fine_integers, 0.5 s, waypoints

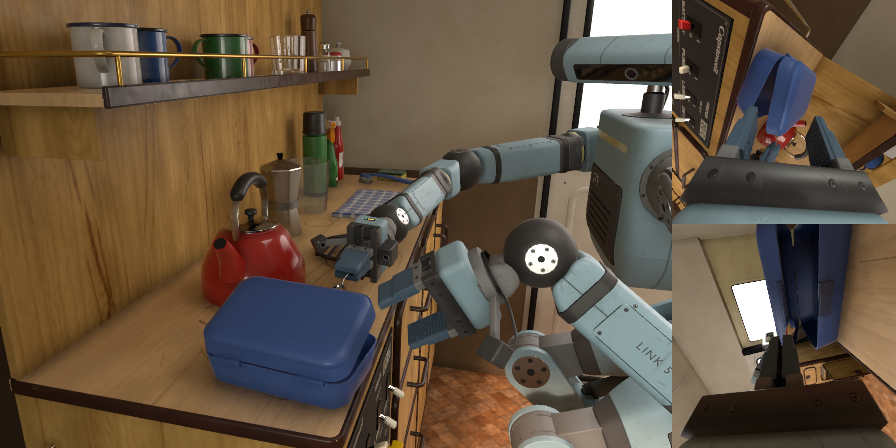R 565 444 906, 17 98 -13, 2 -14 -99, 3. L 458 597 919, 85 3 -52, 50 27 82, 60. Camera 381 1182 1212, 26 -92 -29, -96 -27 0
56498,44403,90647,-17042,1147,-1617,258,45836,59721,91883,13273,17915,7796,6025

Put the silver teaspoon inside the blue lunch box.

56491,44409,91047,-17015,1777,-1107,0,46628,54552,90483,9305,16029,10373,5025
